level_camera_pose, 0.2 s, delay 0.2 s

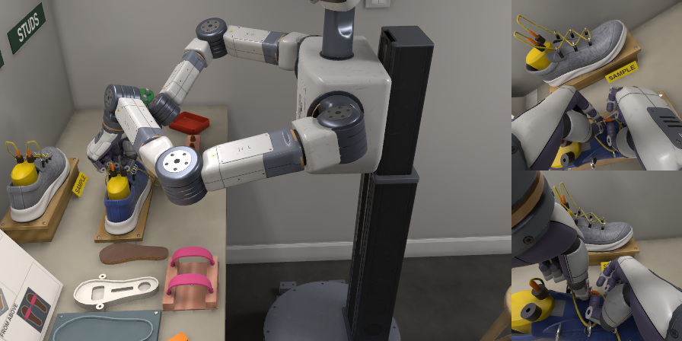R -397 786 1201, -15 75 -64, -97 3 26, 8, tips 18 30 106, 18 63 108, 7 43 74, -10 40 66, -22 39 60. L -391 762 1185, 22 97 10, 95 -24 21, 0, tips 14 -40 124, 16 -54 126, 7 -44 67, -10 -41 60, -22 -41 55. Base. Camera 870, -1 54 84, 100 1 0
R401696550485575436403503526008t500500500i500500500m500500500r500500500l500500500 L402691546522597510595476521000t500500500i500500500m500500500r500500500l500500500 B500500500

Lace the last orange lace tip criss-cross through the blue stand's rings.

R402693553479575437404496528009t499499502l501500499 L403689544525597501592476531000t501495499i501507498
